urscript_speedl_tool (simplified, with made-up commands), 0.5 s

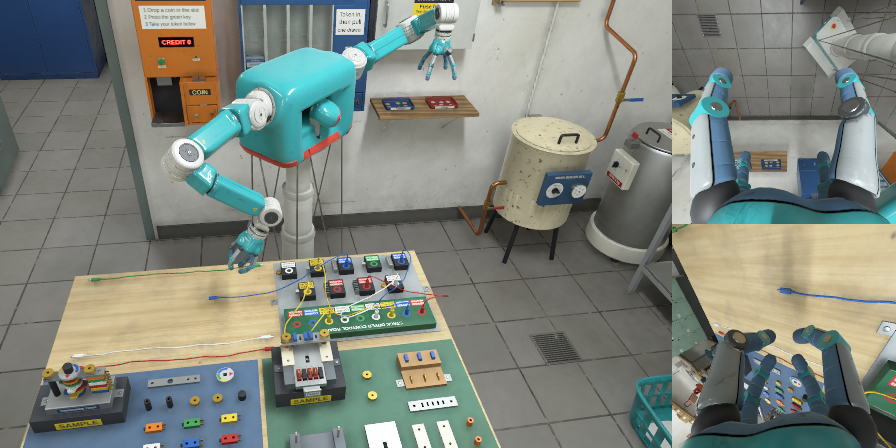R -260 1111 1240, -49 85 -18, 74 30 -61, 30, tips 0 -22 123, 22 0 123, 0 22 123, -22 0 123. L 414 734 1945, 0 100 0, -59 0 -81, 126, tips 0 73 123, 73 0 123, 0 -73 123, -73 0 123. Base. Camera 1267, 3 60 80, 100 -4 0

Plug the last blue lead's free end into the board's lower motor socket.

right: speedl(in_tool([-0.078, -0.089, 0.155, 0.19, -0.19, -0.27]), a=5)
right: rq_move(194)
right: set_thumb([0.000, 0.000, 0.000])
right: set_index([0.000, 0.000, 0.000])
right: set_middle([0.000, 0.000, 0.000])
right: set_ring([0.000, 0.000, 0.000])
left: speedl(in_tool([0.000, 0.000, 0.000, 0.00, 0.00, 0.00]), a=5)
left: rq_move(0)
left: set_thumb([0.000, 0.000, 0.000])
left: set_index([0.000, 0.000, 0.000])
left: set_middle([0.000, 0.000, 0.000])
left: set_ring([0.000, 0.000, 0.000])
set_base([0.000, 0.000, 0.000])
